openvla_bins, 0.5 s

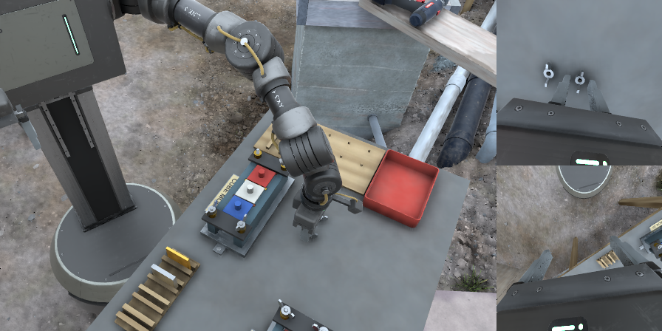R -456 -20 770, -1 64 77, 85 -40 34, 110. L 144 152 986, 0 65 76, -51 65 -56, 34. Base. Camera 1716, 1 -64 -76

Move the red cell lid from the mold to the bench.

128 128 128 128 128 128 255 91 67 122 128 128 128 78 128 128 128
